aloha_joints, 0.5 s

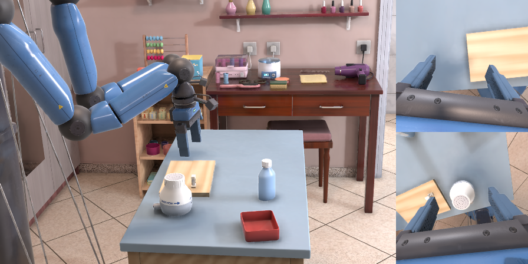R joints -29 23 94 1 -112 -144, 510 23 232, 6 5 -100, -11 -99 -6, 94. L joints 40 2 108 11 -96 132, 420 448 160, 30 0 -96, -17 -98 -5, 94. Torso joints 816. Base. Camera 890 -1534 830, -21 92 -33, 98 21 -4
[0.706, 0.030, 1.879, 0.198, -1.678, 2.298, 1.00, -0.500, 0.393, 1.649, 0.014, -1.961, -2.519, 1.00, 0.816, 0.000, 0.000, 0.000]

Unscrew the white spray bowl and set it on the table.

[0.698, 0.021, 1.896, 0.193, -1.681, 2.306, 1.00, -0.492, 0.384, 1.664, 0.018, -1.964, -2.525, 1.00, 0.816, 0.013, 0.070, 0.000]
